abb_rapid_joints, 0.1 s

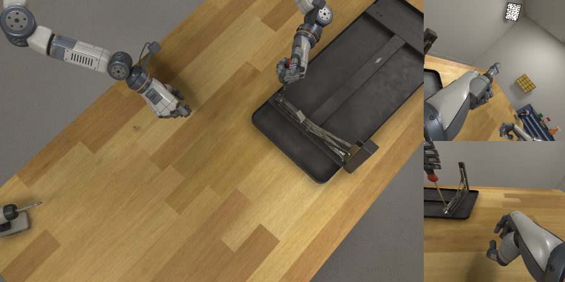R joints 79 1 -107 75 -129 24 -94, 449 224 101, -19 52 -83, 90 44 7, 9, tips 18 30 106, 18 64 108, 6 43 74, -10 40 66, -22 39 59. L joints 27 83 -51 55 18 67 153, 450 447 263, 34 -94 -3, -94 -34 -2, 0, tips 66 -95 80, 22 -36 65, 5 -33 66, -12 -32 66, -28 -38 70. Torso joints 690. Camera 956 315 1205, -33 -2 -94, 4 100 -3
T_ROB_R: MoveAbsJ [79.1,0.7,-106.6,75.0,-129.4,24.4,-94.1], vmax, fine, tool0;
T_ROB_R: g_MoveTo 9.1;
T_ROB_R: Set_thumb [17.8,29.5,106.5];
T_ROB_R: Set_index [17.9,64.0,107.9];
T_ROB_R: Set_middle [6.2,43.3,73.9];
T_ROB_R: Set_ring [-9.7,39.8,65.6];
T_ROB_R: Set_little [-21.5,39.5,59.1];
T_ROB_L: MoveAbsJ [27.0,82.8,-51.3,54.8,18.5,67.5,152.9], vmax, fine, tool0;
T_ROB_L: g_MoveTo 0.0;
T_ROB_L: Set_thumb [66.0,-95.1,79.8];
T_ROB_L: Set_index [21.8,-35.9,65.0];
T_ROB_L: Set_middle [4.6,-33.0,66.4];
T_ROB_L: Set_ring [-11.7,-32.0,66.4];
T_ROB_L: Set_little [-27.6,-37.7,69.8];
Set_torso [689.8];

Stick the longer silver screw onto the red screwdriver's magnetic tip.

T_ROB_R: g_MoveTo 9.6;
T_ROB_R: Set_thumb [17.8,29.5,106.9];
T_ROB_R: Set_index [18.1,64.2,107.9];
T_ROB_R: Set_middle [6.2,43.2,73.3];
T_ROB_R: Set_ring [-9.8,39.8,65.6];
T_ROB_R: Set_little [-21.1,39.5,59.0];
T_ROB_L: MoveAbsJ [27.5,82.1,-51.1,53.8,17.6,68.4,153.4], vmax, fine, tool0;
T_ROB_L: Set_thumb [64.1,-96.0,80.1];
T_ROB_L: Set_index [21.9,-39.1,59.4];
T_ROB_L: Set_middle [5.0,-37.0,59.4];
T_ROB_L: Set_ring [-10.9,-33.5,62.0];
T_ROB_L: Set_little [-27.7,-38.3,68.6];
